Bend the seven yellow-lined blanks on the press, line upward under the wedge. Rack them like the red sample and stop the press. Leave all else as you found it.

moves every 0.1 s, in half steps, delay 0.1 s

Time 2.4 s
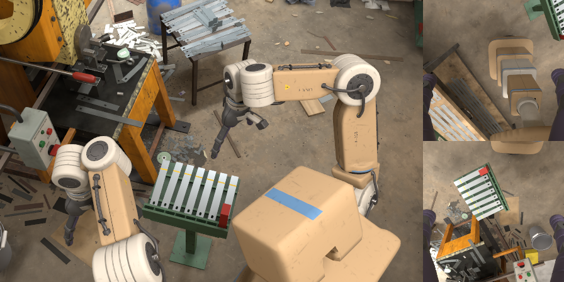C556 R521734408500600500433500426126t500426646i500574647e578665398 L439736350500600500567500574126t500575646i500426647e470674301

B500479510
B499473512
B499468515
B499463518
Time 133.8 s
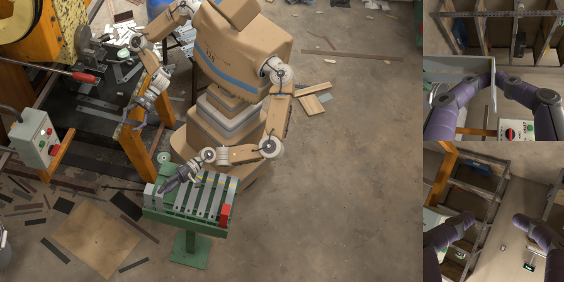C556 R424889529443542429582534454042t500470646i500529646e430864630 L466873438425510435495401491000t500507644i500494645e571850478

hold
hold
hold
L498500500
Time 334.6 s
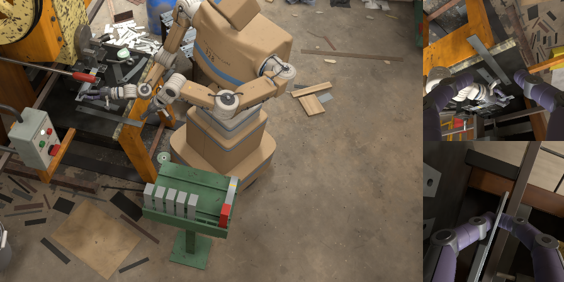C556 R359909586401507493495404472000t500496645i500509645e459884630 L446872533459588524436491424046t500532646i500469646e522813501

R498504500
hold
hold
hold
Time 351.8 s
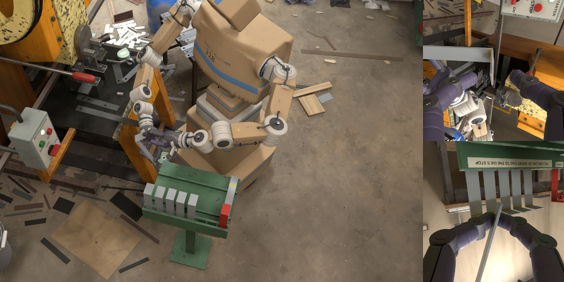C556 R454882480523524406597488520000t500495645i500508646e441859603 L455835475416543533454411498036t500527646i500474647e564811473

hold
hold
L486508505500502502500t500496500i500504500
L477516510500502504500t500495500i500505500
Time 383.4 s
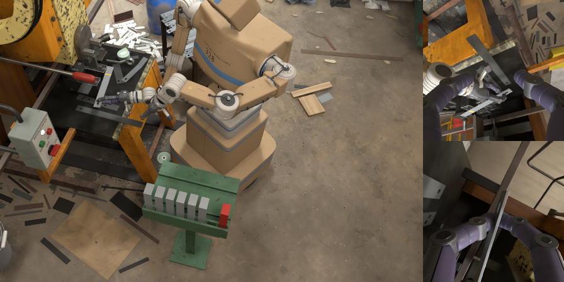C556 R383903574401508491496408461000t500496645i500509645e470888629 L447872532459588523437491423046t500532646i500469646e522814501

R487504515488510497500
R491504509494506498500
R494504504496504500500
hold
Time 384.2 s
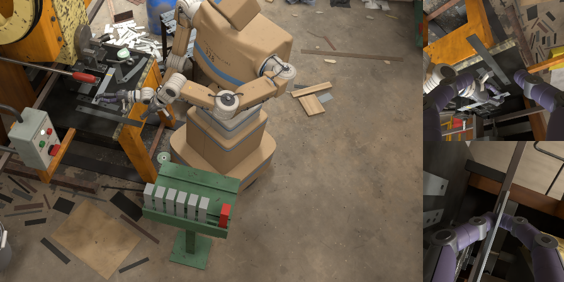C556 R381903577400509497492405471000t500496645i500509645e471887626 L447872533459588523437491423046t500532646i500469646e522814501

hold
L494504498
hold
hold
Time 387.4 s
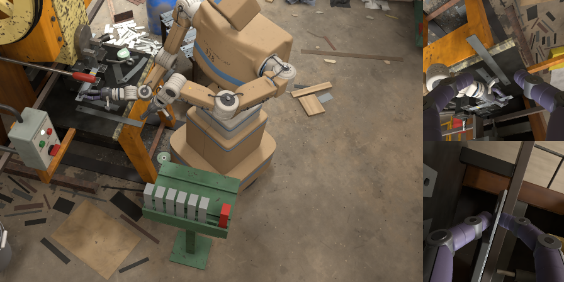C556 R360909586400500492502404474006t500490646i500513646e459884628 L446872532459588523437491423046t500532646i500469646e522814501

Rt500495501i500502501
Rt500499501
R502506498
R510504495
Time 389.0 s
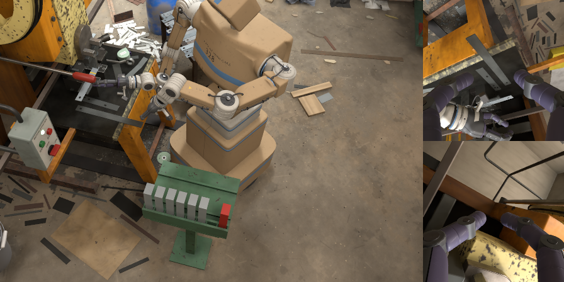C556 R385870573404484475527417451016t500483646i500516647e463887642 L446872532459588523437491423046t500532646i500469646e522814501

R524396478524488520500
R524396476522488520500e469488488
R520398474522486520500
R516402471524486520500
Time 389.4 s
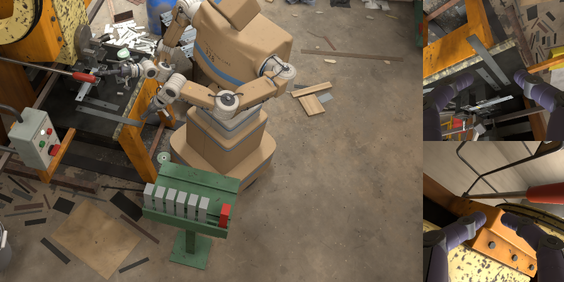C556 R391847567410476463542431441016t500483646i500516647e456885643 L446872532459588523437491423046t500532646i500469646e522814501

R509406465526486520500
R499416458526486522500
R484430447526484522500
R471446442526484520500
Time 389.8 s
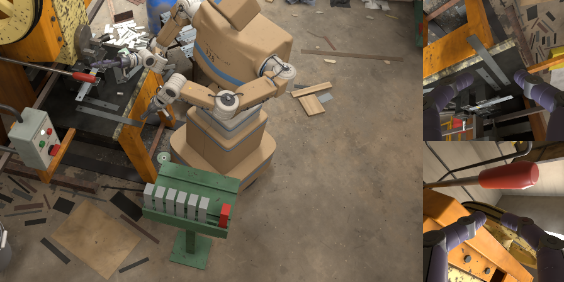C556 R393827559419472449558451435016t500483646i500516647e446880640 L446872532458588523437491423046t500532646i500469646e522814501

R466466447522486518500
R466478455517490515500
R473492468513492509500e469470488
R480500480508494505500e481480489
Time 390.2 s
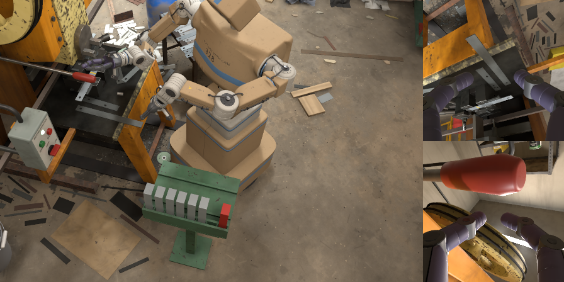C556 R388820549426470440567467434016t500483646i500516647e434871640 L446872532459588523437491423046t500532646i500469646e522814501

R487504489e493490489
R492504497
hold
hold
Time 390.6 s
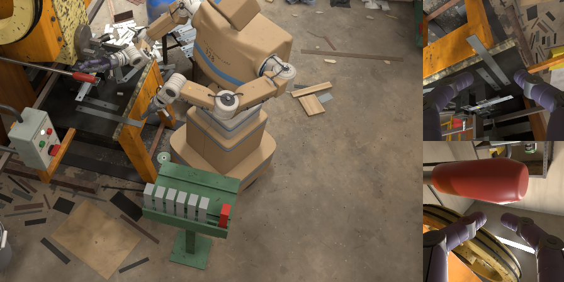C556 R386819546428471437570471434016t500483646i500516647e431867641 L446872532459588523437491423046t500532646i500469646e522814501

hold
hold
R494504502
hold
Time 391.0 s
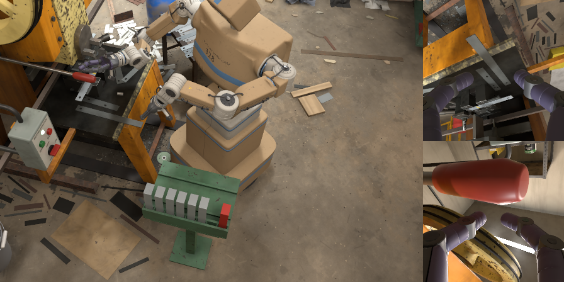C556 R386819546428471437570471434016t500483646i500516647e431867641 L446872532459588523437491423046t500532646i500469646e522814501

hold
hold
hold
hold
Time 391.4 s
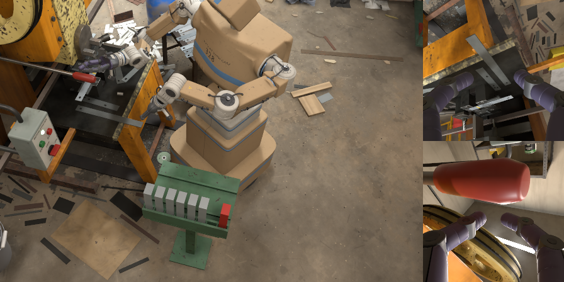C556 R386819546428471437570471434016t500483646i500516647e431867641 L446872532459588523437491423046t500532646i500469646e522814501

R494510500t500497500i500503500
R494518500t500490500i500510500
R494532500
R494546500
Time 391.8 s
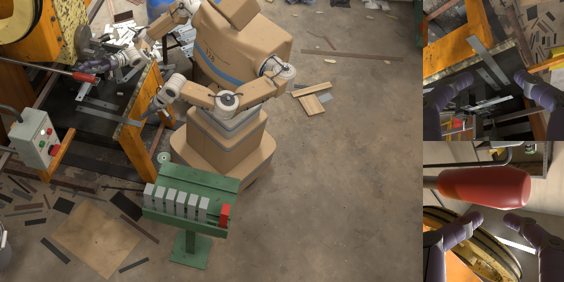C556 R386821546428471437570471434027t500477646i500521647e432868642 L446872532459588523437491423046t500532646i500469646e522814501

R492558501
R492564501
R492568501
R492560501
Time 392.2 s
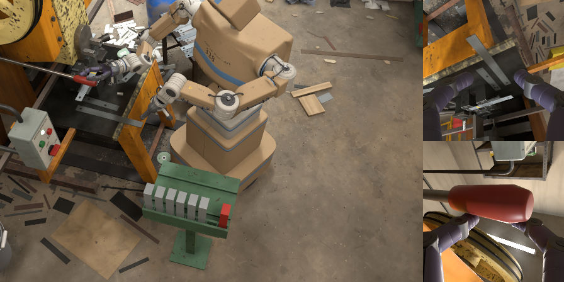C556 R385832546429470437570471435034t500475646i500526647e435871644 L447872532458588523437491423046t500532646i500469646e522814501

R492548499t500497500
R494532498t500496500
R496514498
R496496498t500495501
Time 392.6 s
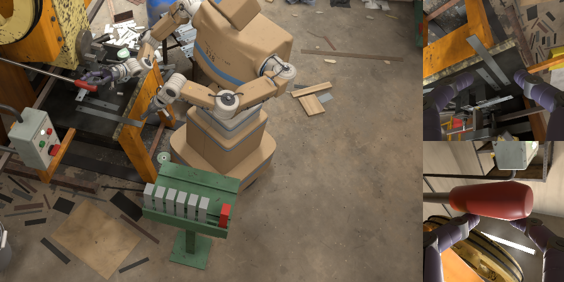C556 R385838547429470437570472434034t500476645i500526647e437873645 L447872532459588523437491423046t500532646i500469646e522814501

R498470498
R500452500500500496500t500495501
R509444511495502492500t500495501
R520448526491506491500
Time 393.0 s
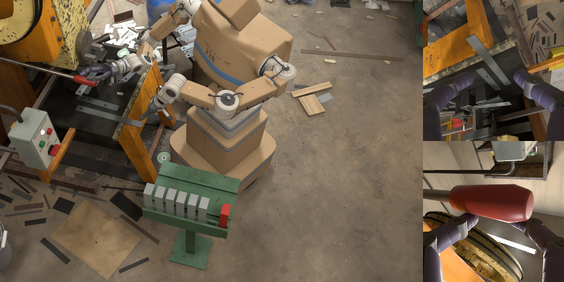C556 R386829547428470437569470434036t500473646i500526647e435871644 L446872532459588523437491423046t500532646i500469646e522814501

R532472544487510485500e529524464
R537500557480512481500t500501500 L496502500
R529538562476516478500t500503500
R515566557474520478500
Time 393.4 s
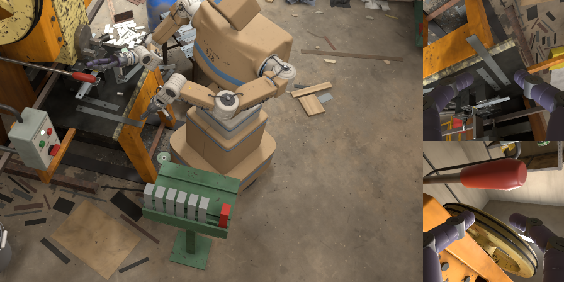C556 R393825557421472446561456434038t500471646i500526647e440875641 L446872532459588523437491423046t500532646i500469646e522814501

R498590546474520476500
R485604537474518476500
R474608530474518478500e571532490
R472614526476518478500
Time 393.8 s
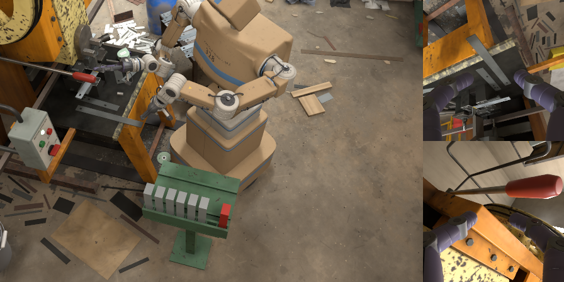C556 R393843566411478461543435437036t500473646i500526647e453884641 L446872532459588523437491423046t500532646i500469646e522814501

R472614522476518478500
R470612522476516478500
R470612522478516478500
R470610524478516478500
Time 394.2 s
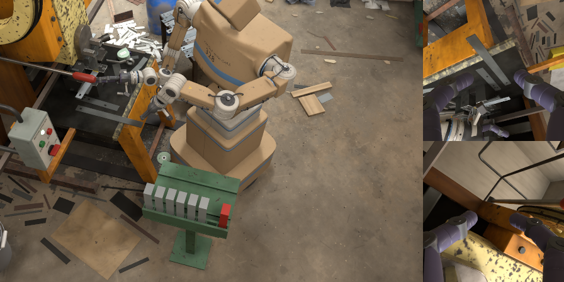C556 R387867572404487476525420446036t500473646i500526647e464888640 L446872532459588523437491423046t500532646i500469646e522814501

R472610522478516478500
R470612522476516478500
R466606523478514480500
R460602525480514480500
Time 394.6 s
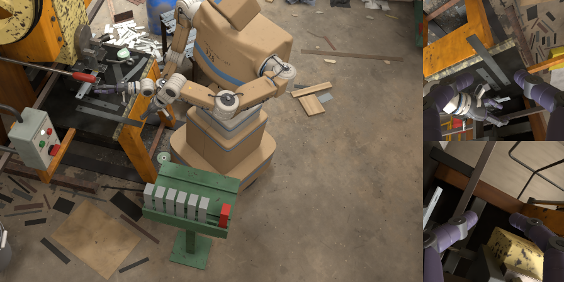C556 R381890577401498488507409459036t500473646i500526647e470889635 L446872532459588523437491423046t500532646i500469646e522814501

R456590524485512483500e490492471
R453572520487508487500e478490478
R461546515493504491500
R473526510498502494500
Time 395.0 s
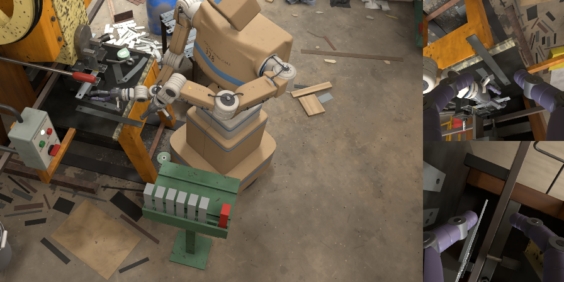C556 R372907582400507495495405469036t500473646i500526647e467887630 L446872532459588523437491423046t500532646i500469646e522814501

R484514503
hold
R498504500
hold
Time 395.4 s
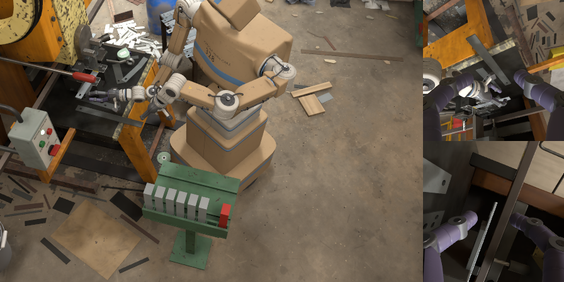C556 R370909583400509496493405469036t500473646i500526647e466886629 L446872532459588523437491423046t500532646i500469646e522814501

hold
hold
hold
R486504503500504500500t500505500i500495500
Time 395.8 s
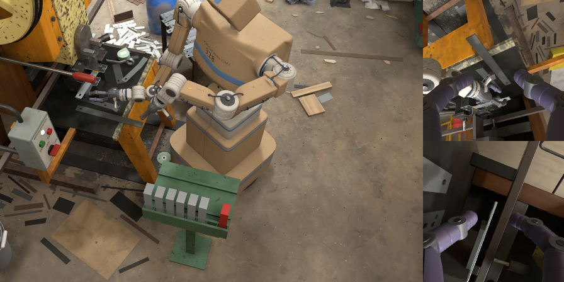C556 R370909583400509496493405469036t500473646i500526647e466887629 L446872532459588523437491423046t500532646i500469646e522814501

R474506506500508500500
R463506511502510498500t500505500i500495500
R457506513502510498500t500505500i500495500
R461506509502506500500t500505500i500495500
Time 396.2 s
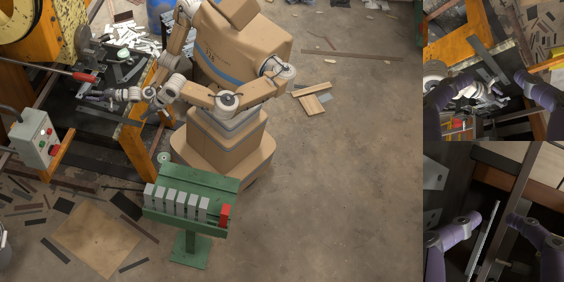C556 R364909585400509502491405469026t500479646i500521647e463885625 L446872532459588523437491423046t500532646i500469646e522814501

R466504507t500505500i500495500
R476504504t500505500i500495500
R484504503t500505500i500495500
Rt500505500i500495500
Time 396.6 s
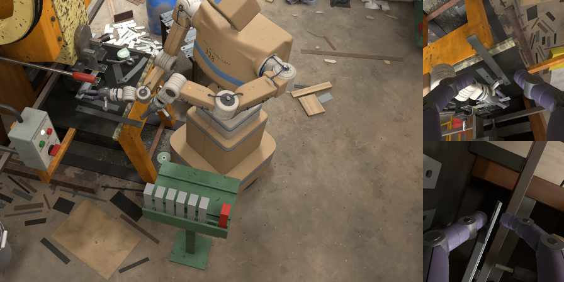C556 R359909587400509503491406469014t500485646i500515647e459882622 L446872532459588523437491423046t500532646i500469646e522814501

Rt500505500i500495500
Rt500505500i500495500
Rt500505500i500494500
Rt500500499i500494500
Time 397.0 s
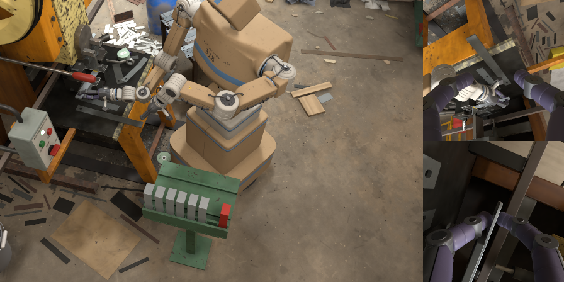C556 R358909587400509503490406469003t500491647i500510647e459882622 L446872532459588523437491423046t500532646i500469646e522814501

Rt500506497i500492496
Rt500518490i500477486
Rt500528483i500465474
Rt500530481i500462471
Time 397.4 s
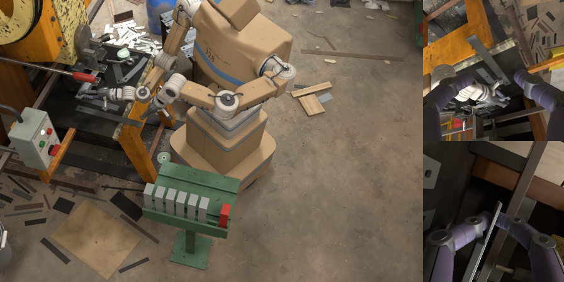C556 R358909587400509503490406469000t500492646i500507646e459882622 L446872532459588523437491423046t500532646i500469646e522814501

hold
Rt500528482i500463472
hold
hold
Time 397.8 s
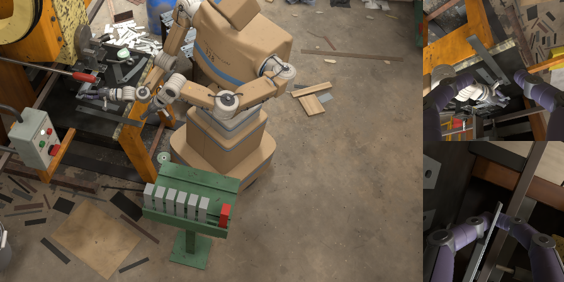C556 R358909587400509503491405469000t500493645i500506645e459882622 L446872532459588523437491423046t500532646i500469646e522814501

R498504498
hold
hold
hold
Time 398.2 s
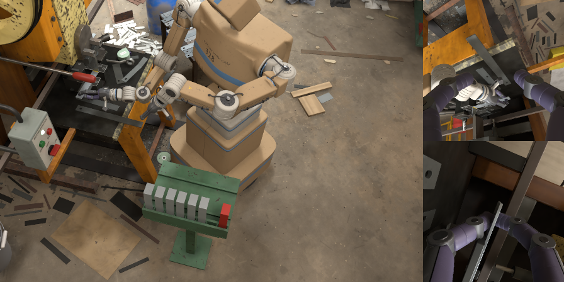C556 R358909587400509503491405469000t500493645i500506645e459882622 L446872532459588523437491423046t500532646i500469646e522814501

R500502498508502495500 Lt500495500i500504500
R504500496516502495500 Lt500495499i500506499
R510500495514502495500 Lt500485496i500520495
R520500494 Lt500495499i500505499
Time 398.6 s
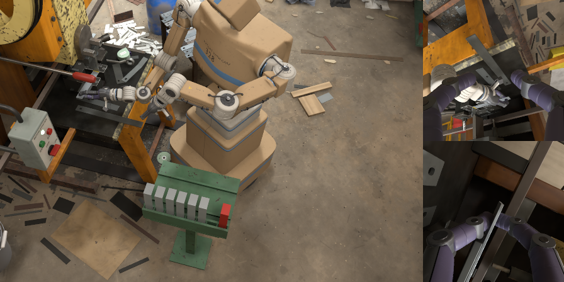C556 R359909586401511505488407464000t500493645i500506645e459882622 L446872532459588523437491423040t500528646i500472646e522814501

R541498491502504500500 Lt500488497i500516496
R563496485502506500500 Lt500506502i500492503
R580494478502504500500
R592494471504498502500
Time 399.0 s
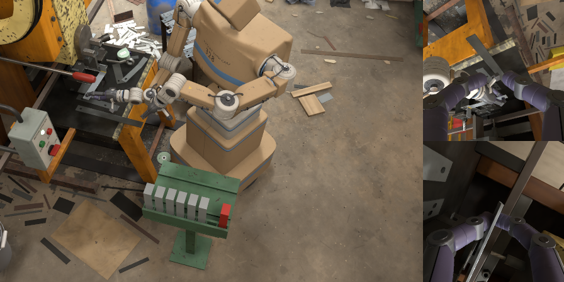C556 R370907584401512508486408462000t500493645i500506645e464884621 L446872532459588523437491423022t500521645i500482645e522814501

R587494465510490503500
R575496460514484505500e563512507
R559496459519476507500e556514518
R545496458521470506500e535512533
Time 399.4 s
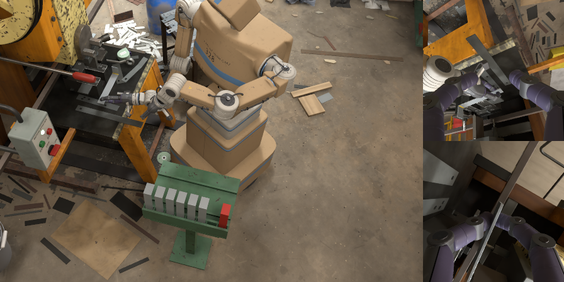C556 R388905576400509500492411455000t500493645i500506645e476887623 L446872532459588523437491423035t500526646i500475647e522814501

R539496457521466506500 L496498494498502502500
R533498459521466506500 L497494488496504504500
R533498459521464506500 L500488478495508508500
R533498459523464506500 L501480468491512513500
